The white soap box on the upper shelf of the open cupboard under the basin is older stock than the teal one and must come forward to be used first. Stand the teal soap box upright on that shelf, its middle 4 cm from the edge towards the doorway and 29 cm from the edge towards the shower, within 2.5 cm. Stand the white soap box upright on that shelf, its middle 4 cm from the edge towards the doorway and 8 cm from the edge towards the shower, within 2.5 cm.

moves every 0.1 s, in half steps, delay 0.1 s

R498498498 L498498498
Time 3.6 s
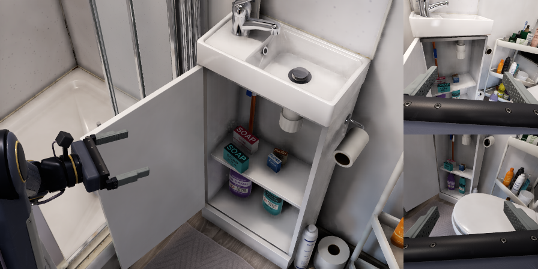C549 R525746293525531591596480480110e506651224 L462705417587518546546500411110e425629349

R498502498 L498500498
R498508498e500510500 L498506498e500510500
R500516498e500518500 L500516498e500520500
R500526498e498528498 L500526498e500528498
R500534498e500536500 L498534498e500536498
R498544498e502546502 L498542498e500544502
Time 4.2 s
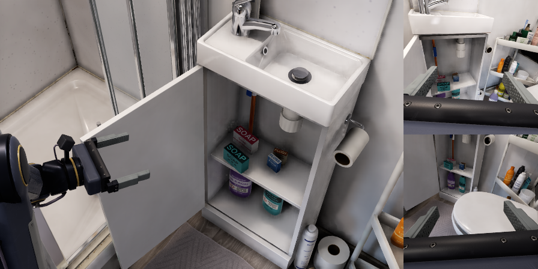C549 R525750293525532591596480480110e506655224 L463709417587518546546500411110e425632350

R498550500e507552503 L500550498e499548508
R500550500e507552503 L500550498e500548510
R500548498e504548501 L498548498e501546504
R500540498e500542500 L500540498e500544498
R498540498e500542500 L498540498e500542498
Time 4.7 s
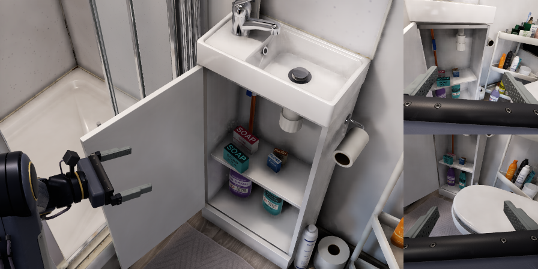C549 R525763293525532591596480480110e507667225 L463721417587518546546500411110e425644351

R498542498e500544500 L498540498e500542500
R498542498e500542500 L500540498e500542498
R500542498e500544500 L500540498e500544500
R500538498e498542500 L498540498e500542500
R500542498e500544500 L498542498e500544502
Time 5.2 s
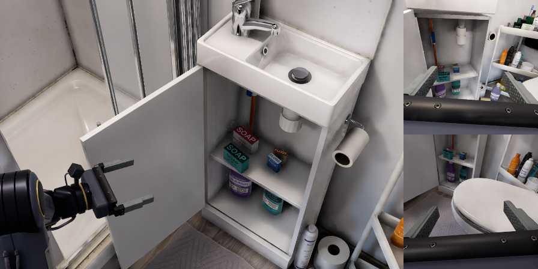C549 R525774293525532591596480480110e507679225 L462732417587518546547500411110e425655351

R498540500e500542500 L498540498e500542500
R498542500e500544500 L500540498e500542498
R500540498e500542500 L500540498e500542500
R500540498e500542500 L500540498e500542500
R500540498e500542500 L500538498e500542498
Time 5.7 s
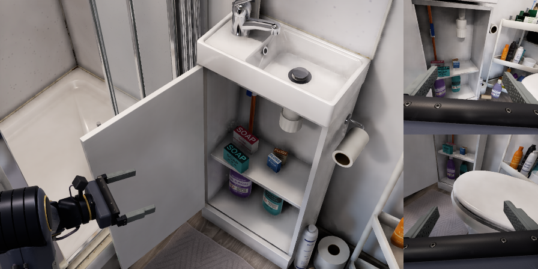C549 R525785293525532591596480480110e507690225 L462743417587518546547500411110e425666351

R498540498e500542500 L498538498e500542498
R498542498e500544500 L498542498e500544500
R498542500e500544500 L498542498e500544500
R500538500e500542500 L500538498e502542500
R500538498e500540500 L500538498e502542498
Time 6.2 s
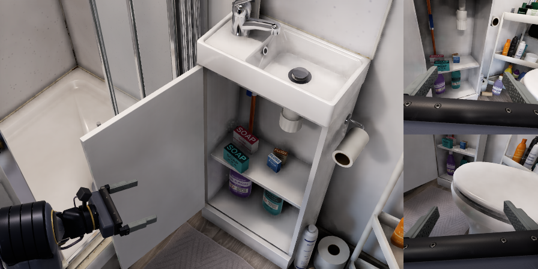C549 R525796293525532591596480480110e507701225 L462755417587518546546500411110e425678351

R500540498e500542500 L500540498e500542498
R498542498e500542500 L498540498e500542500
R498540500e500542500 L498540498e500542500
R500540498e500542500 L500540498e500542500
R500536498e498538498 L498536498e499540496
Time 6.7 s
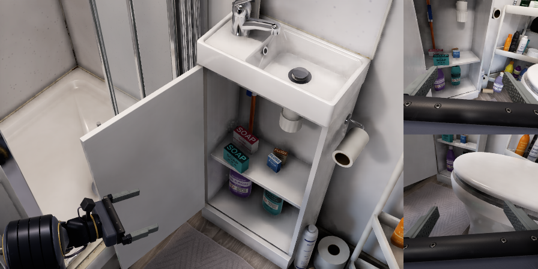C549 R525807293525532591596480480110e507712225 L463765416587518546546500411110e425688351

R500530498e493534497 L498528498e500538490
R498520500e491522495 L498518498e500528490
R500510500e496512499 L500508500e501516494
L500502500
hold
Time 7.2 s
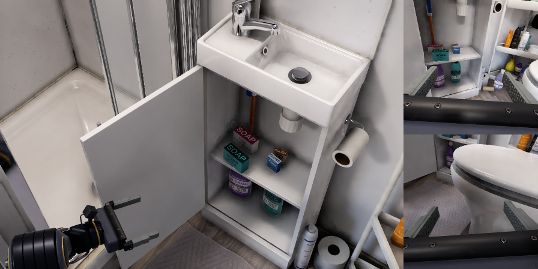C549 R525813293525531591596480480110e506718224 L462772416587518546546500411110e425696349

hold
L508508509497496505476
L520516521490492512500
L534524533485488519500
L539528540482486523500
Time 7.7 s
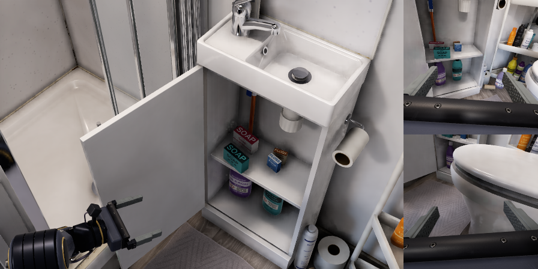C549 R525814293525532591596480480110e506719224 L464774419585522547549499413110e425696349

L542532541480484526500
L544534543481484528500
L544534541481484528500
L542534541479484528500
L542532541478482526500
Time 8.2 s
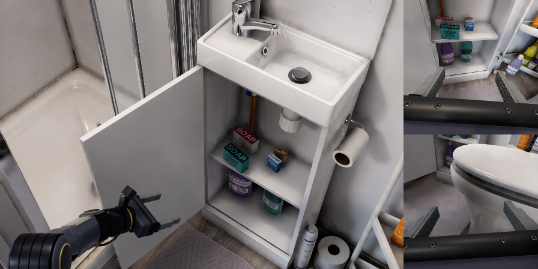C549 R525814293525532591596480480110e506719224 L476783430571549551560497420086e426696348

L544532543480482526500
L547532549486480523500
L548532553491478518500
L557532557500476510500
L562532562509474503500
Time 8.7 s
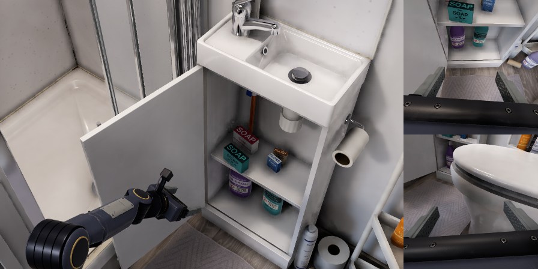C549 R525814293525532591596480480110e506719224 L488792442550569552573499431086e433700357

L559530559516474497500
L549526550519478493500e499550563
L540518544521480490500e483552564
L540516546522480488500e495558562
L547518549524478486500e515566560
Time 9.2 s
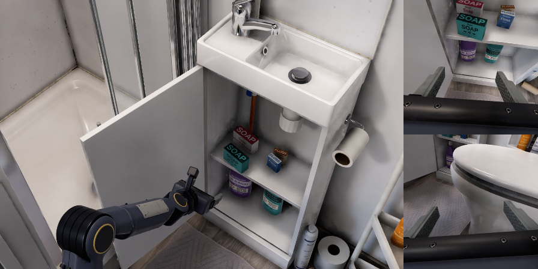C549 R525814293525532591596480480110e506719224 L502799456539560569585505448086e440712371

L550522552528478485500e532576557
L552522554528478485500e545582551
L552522552526478487500e554588543
L550522552526476487500
L542520545524480488500
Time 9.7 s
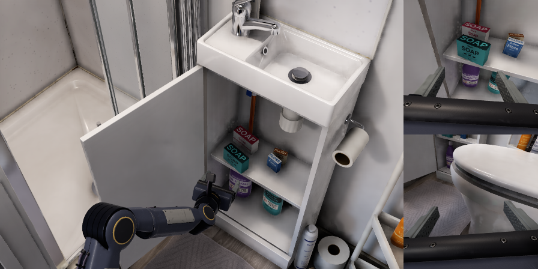C549 R525814293525532591596480480110e506719224 L515805470530539587594503466086e449731384

L537518536521482490500
L527512526515486493500
L519508517511492496500
L506502511
hold
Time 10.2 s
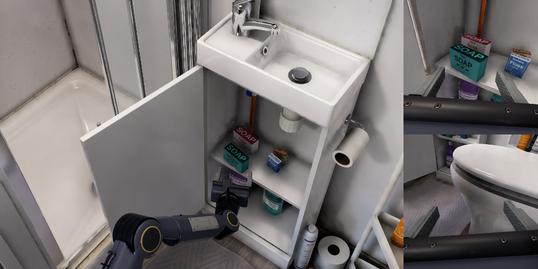C549 R525814293525532591596480480110e506719224 L524809478519522596598500480086e460748388

L500498498500500500500
hold
L500498500500498500497
L503504518502494500497
L508510535504488499500
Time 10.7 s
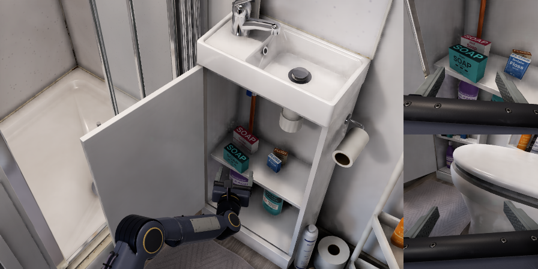C549 R525814293525532591596480480110e506719224 L524809479519521596598500481086e461749388

L508512545506486499500
L508508547506488499500
L506502544504492499500
L505500542
L502496536
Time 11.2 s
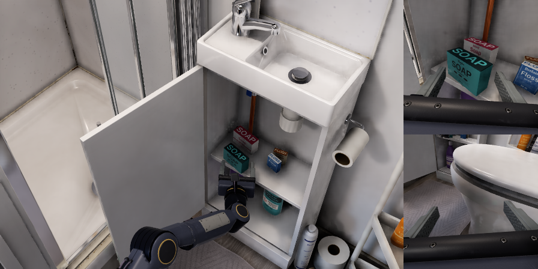C549 R525814293525532591596480480110e506719224 L526812490509517598600500491083e469764388

L501498528500500500494
L493496516
L484496503500500498488
L481496493
L483496487500498500493
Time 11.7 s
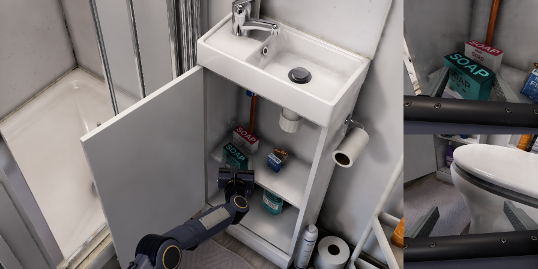C549 R525814293525532591596480480110e506719224 L525812496509518598600500491071e470770388

L483496485500496500500
L483496487500496500500
L483498487500496500500
L484496489
L488496492500498500500
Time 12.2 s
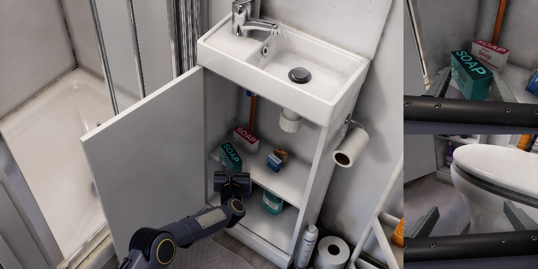C549 R525814293525532591596480480110e506719224 L521812493506518598600500494064e467764389

hold
hold
L500498500502500500460
L500498500502500500460
L500496498500500500460
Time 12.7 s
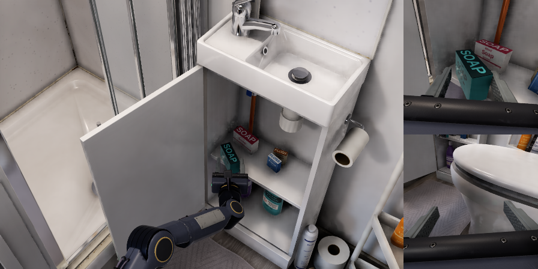C549 R525814293525532591596480480110e506719224 L520812492505517598600500494064e466763389

L500496498500500500460
L500496498500500500460
L500498500500500500490
L502496500500500500490
L511488496500502500490
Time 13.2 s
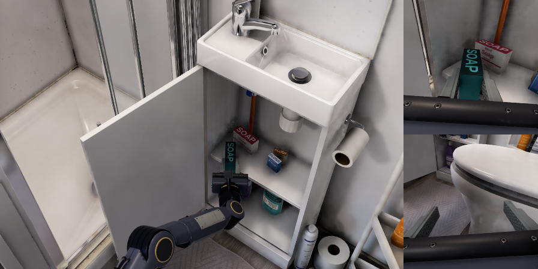C549 R525814293525532591596480480110e506719224 L520812492505517598600500495034e466763389

L525480492500508500490
L532478484502518500500
L535486478502528500500
L536494473500534500500
L536494471500536498500
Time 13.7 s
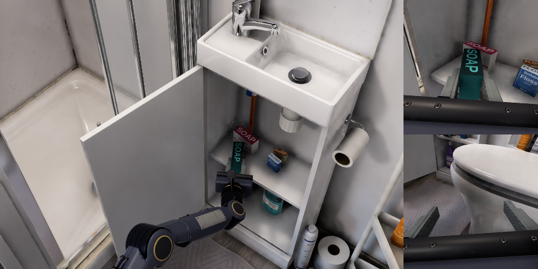C549 R525814293525532591596480480110e506719224 L526809489517517597599500483034e465759389

L531496470500532498500
L528496473500528500500
L521496480500522500500
L512496488500516500500
L507496493
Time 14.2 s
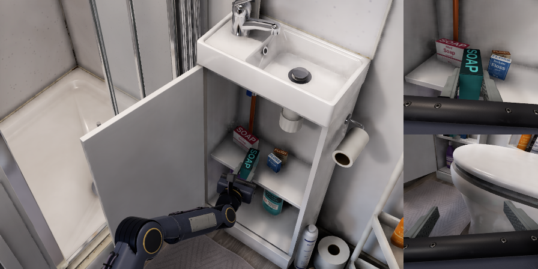C549 R525814293525532591596480480110e506719224 L534809483542518589591500458034e459754390

hold
hold
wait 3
L498492498
hold
hold
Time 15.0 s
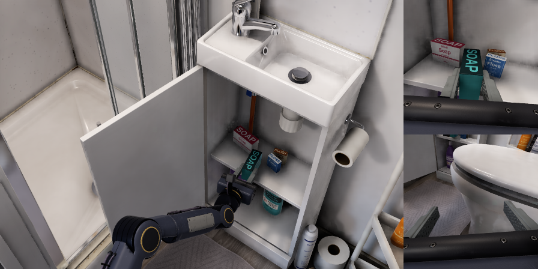C549 R525814293525532591596480480110e506719224 L535809482545518588589500455034e458753390

hold
L507496517502506500500
L514496536502510500500
L516498544500510500500
L517496542500510500500
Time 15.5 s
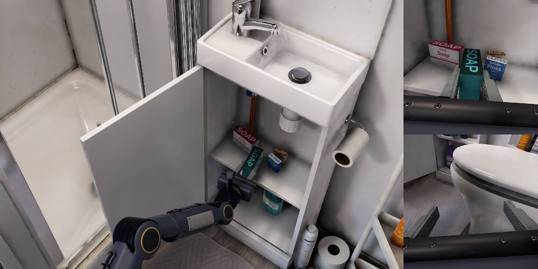C549 R525814293525532591596480480110e506719224 L536809485548517586588500452034e459756391

L521496537
L520496533
L519496527
L512496524
L501496516502498500500
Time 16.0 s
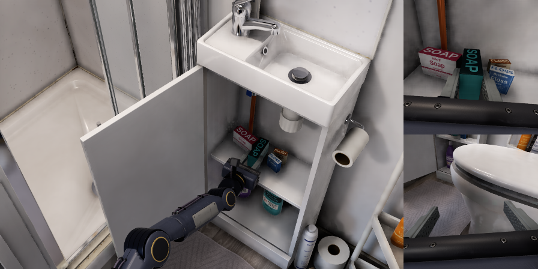C549 R525814293525532591596480480110e506719224 L541809495551518584585500448034e464769390

L486496511502496500500
L475494510502494498500
L473496511500494498500
L473496509500494500500
L474496504
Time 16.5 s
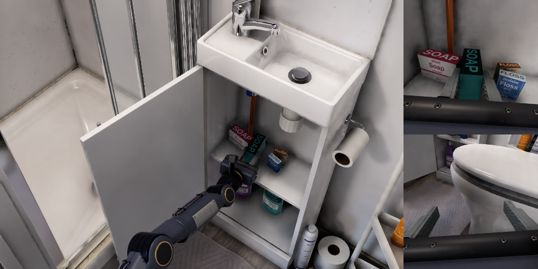C549 R525814293525532591596480480110e506719224 L539809499549517586587500451034e465772390

L478496492500496500500
L482496479500496500500
L477496474
L475496474e478458504
L473496476
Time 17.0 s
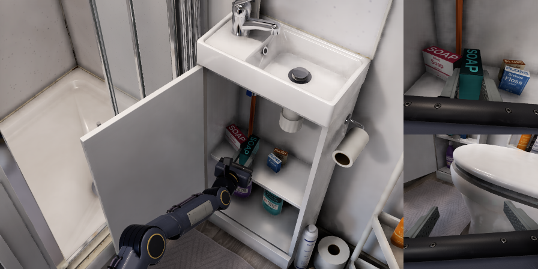C549 R525814293525532591596480480110e506719224 L534809496546517587588500453034e460764392

L474496478
L474496480
L474496480
L473496484
L474496490
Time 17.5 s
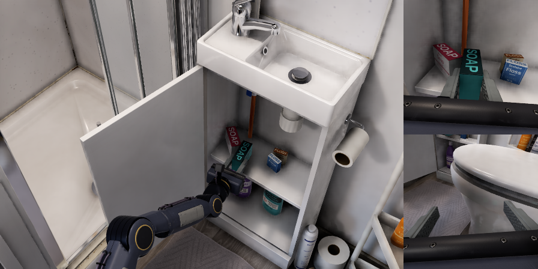C549 R525814293525532591596480480110e506719224 L527809490546518587589500454034e453755393

L473496495
L473496497
L481496497
hold
hold
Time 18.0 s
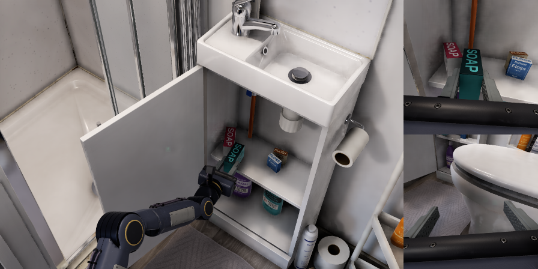C549 R525814293525532591596480480110e506719224 L521808489546518587589500454034e448752393

hold
hold
L520496484
L543496468502502500500
L571496451502506500500
L581496441500510500500
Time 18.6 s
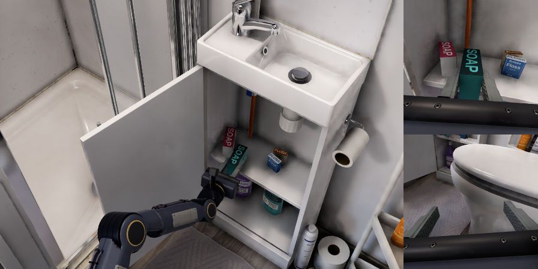C549 R525814293525532591596480480110e506719224 L525808486546517587588500453034e451752392

L591496431500512498500
L589494430500510498500e549496481
L591496431500510500500
L589496438502510500500
L584500457502510500500
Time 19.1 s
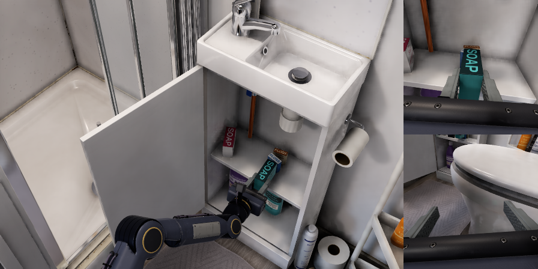C549 R525814293525532591596480480110e506719224 L547808469554517583584500446034e462751388

L576500481500508500500
L558500506500506500500
L544502517
L523508516
L511512506500500500522
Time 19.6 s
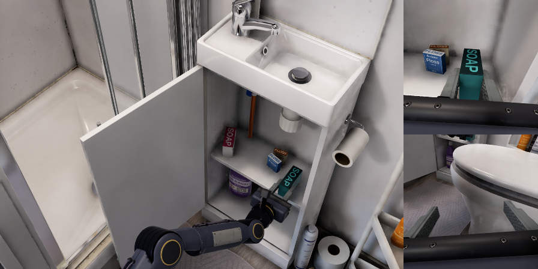C549 R525814293525532591596480480110e506719224 L564810466558518579581500441034e472759385

hold
L498500500
hold
hold
hold
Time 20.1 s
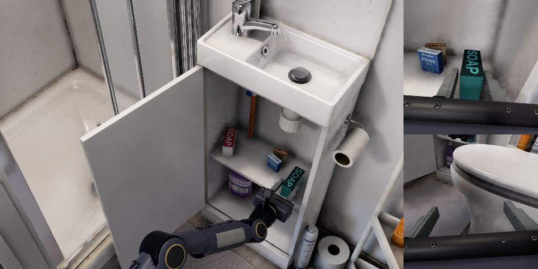C549 R525814293525532591596480480110e506719224 L566811467558518579581500441049e474762384

hold
hold
L484494476
L464488458
L434484461502496500500
L414486485500490500500
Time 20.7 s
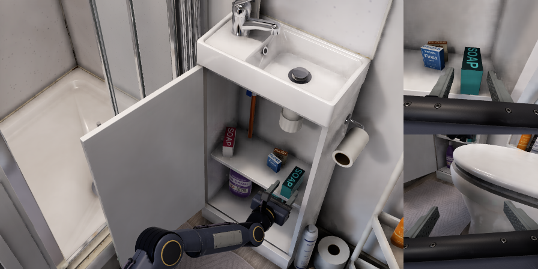C549 R525814293525532591596480480110e506719224 L563811463558518579581500441056e470757385

L398490520500482500500
L399490548500478500500
L398496565500478500500e469488509
L400494568500478500500
L399494573500478500500
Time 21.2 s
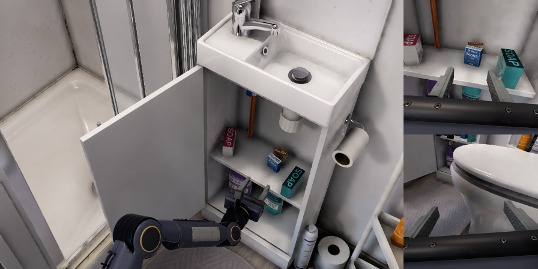C549 R525814293525532591596480480110e506719224 L539809469546518587588500453056e459748388

L406496575500478500500
L424500574500482500500
L443500571502486500500
L465500555
L476500539500496500500
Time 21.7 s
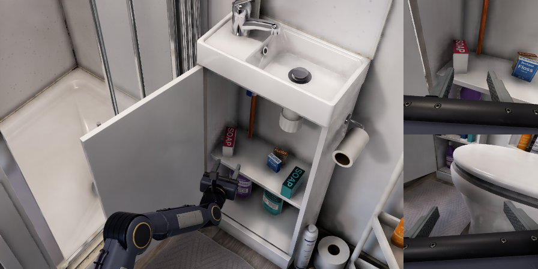C549 R525814293525532591596480480110e506719224 L518809488531517593595500468056e454751391

L487498519
L497498505500498500500
hold
hold
hold
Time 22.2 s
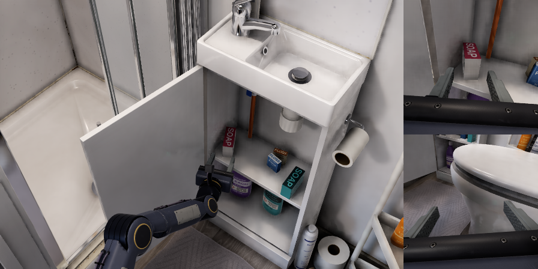C549 R525814293525532591596480480110e506719224 L515810493529517594596500471056e453754392

L500496498
hold
L500496498
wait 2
L504500511500492500500
L510504525500484500500
L516508534500482500500
L515506538500484500500
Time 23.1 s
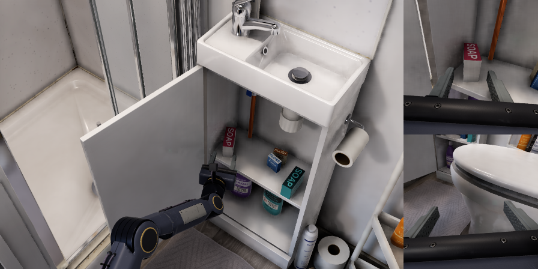C549 R525814293525532591596480480110e506719224 L516811497523518596597500477056e457757392

L511502541500490500500
L509498539
L506498535
L505498528
L501496516502500500500
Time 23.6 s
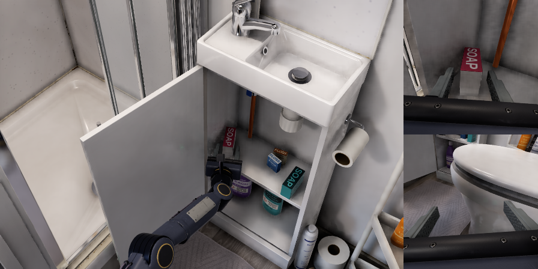C549 R525814293525532591596480480110e506719224 L519812507517518597599500483056e465774390

hold
hold
L498496498500500500460
L498496498500500500460
L498496498500500500460
hold
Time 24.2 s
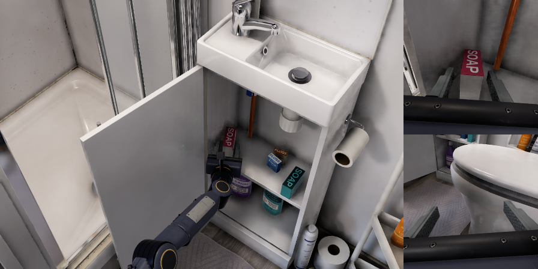C549 R525814293525532591596480480110e506719224 L519812508517518597599500483056e467779389

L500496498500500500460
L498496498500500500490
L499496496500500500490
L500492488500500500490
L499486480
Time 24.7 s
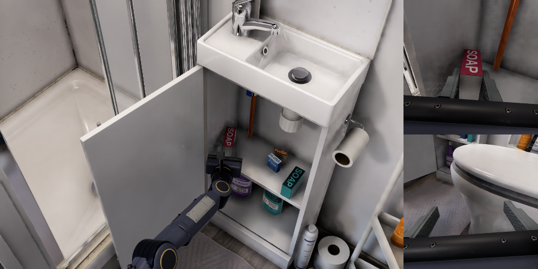C549 R525814293525532591596480480110e506719224 L519812508517518597599500483034e467779389

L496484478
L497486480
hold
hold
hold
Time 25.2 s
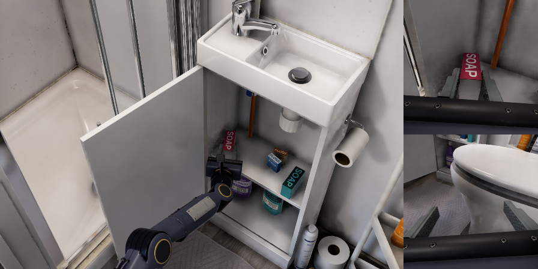C549 R525814293525531591596480480110e506719224 L519809504517518597599500483034e464768390

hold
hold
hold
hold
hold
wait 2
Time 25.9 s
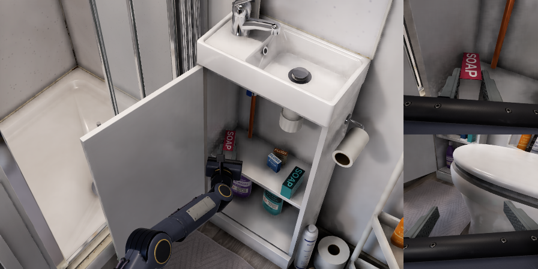C549 R525814293525532591596480480110e506719224 L519809504517518597599500483034e464768390

L500496498502500500513
hold
hold
hold
hold
hold
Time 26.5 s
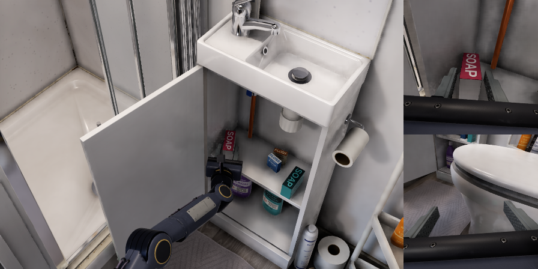C549 R525814293525532591596480480110e506719224 L519809504517517597599500483047e464768390

L498500498
L498508498500498500500
L498512498
L500508498
hold
hold
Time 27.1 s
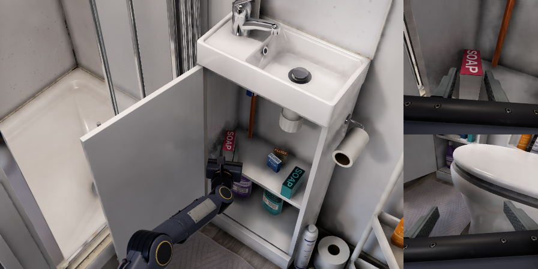C549 R525814293525532591596480480110e506719224 L519811504516517597599500484047e465770390

L500498500500500500460
L500498500500500500460
L500496498500500500460
hold
L500496498500500498463
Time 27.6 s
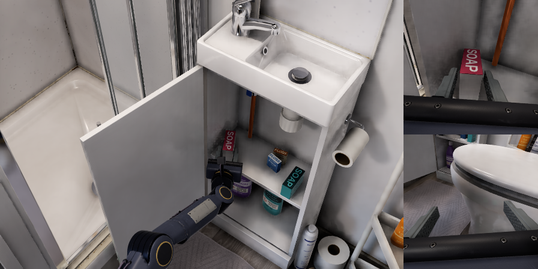C549 R525814293525532591596480480110e506719224 L519812504516517597599500484037e465771390

hold
L499494496500500500500
L501490492
L500484486
L500482486e500472498
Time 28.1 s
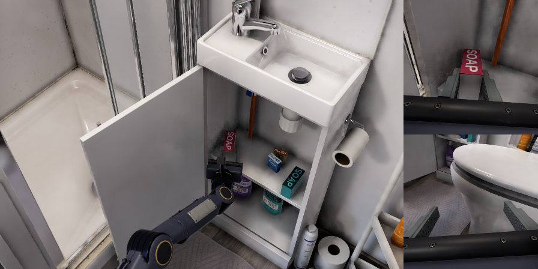C549 R525814293525532591596480480110e506719224 L519811503516518597599500484033e465769390

L498484490e502480498
L501492494e504492497
hold
hold
L500496498
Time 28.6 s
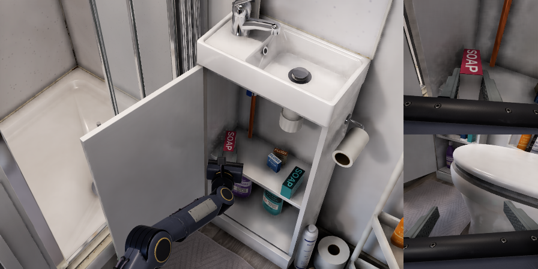C549 R525814293525532591596480480110e506719224 L519809501516518597599500484033e465764390

hold
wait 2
L505498495502508500500
L511498494502518500500
L517496491502526500500
L518494489500530500500
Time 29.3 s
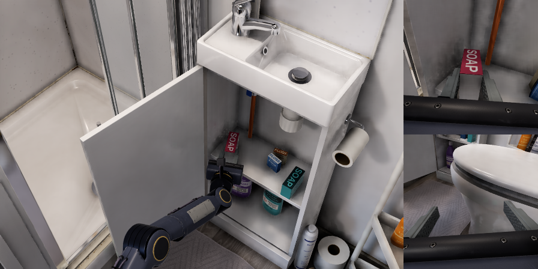C549 R525814293525532591596480480110e506719224 L521809500524517596597500476033e463763390

L518500487500528500500
L514502489500522500500
L509508494500514500500
L504508497500508500523
L502506498
